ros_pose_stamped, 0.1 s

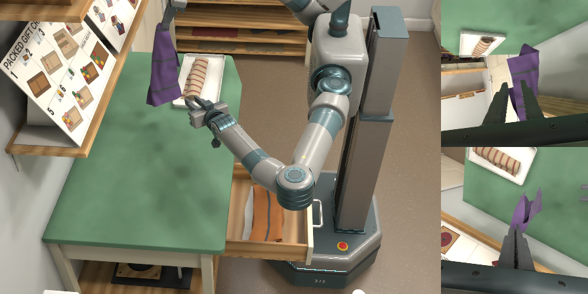R 647 45 1253, 37 -18 -91, -22 94 -27, 3. L 548 182 1028, 52 -81 -26, 84 54 0, 26. Base. Camera 298 1636 2195, 8 -72 -69, -100 -9 -2
right_pose: {position: {x: 0.6471, y: 0.0445, z: 1.2532}, orientation: {x: -0.132, y: 0.969, z: -0.115, w: 0.175}}
right_gripper: {position: 0.0026}
left_pose: {position: {x: 0.5482, y: 0.1818, z: 1.0284}, orientation: {x: 0.381, y: 0.696, z: -0.293, w: 0.533}}
left_gripper: {position: 0.0257}
base: {forward: 0.0000, left: 0.0000, turn_left: 0.000}

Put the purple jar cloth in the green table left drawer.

right_pose: {position: {x: 0.6486, y: 0.0411, z: 1.2511}, orientation: {x: -0.072, y: 0.975, z: -0.120, w: 0.172}}
right_gripper: {position: 0.0044}
left_pose: {position: {x: 0.5482, y: 0.1725, z: 1.0303}, orientation: {x: 0.381, y: 0.699, z: -0.289, w: 0.533}}
base: {forward: 0.0001, left: -0.0002, turn_left: 0.000}
